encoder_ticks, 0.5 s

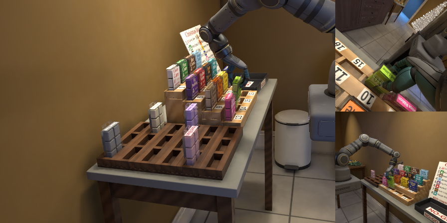R joints -15 50 -47 86 18 83 150, 420 -169 918, 12 -10 -99, -99 3 -13, 20, tips 12 24 104, 18 56 105, 4 57 105. Torso joints 572. Base. Camera 208 1090 1259, 35 -88 -32, -94 -34 -10
1881,2620,1515,3027,2247,2991,3750,20,12,24,104,18,56,105,4,57,105,572,0,0,2048

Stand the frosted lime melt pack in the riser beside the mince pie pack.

1900,2650,1531,3005,2260,2999,3749,6,13,36,101,17,49,103,4,53,104,572,0,0,2048
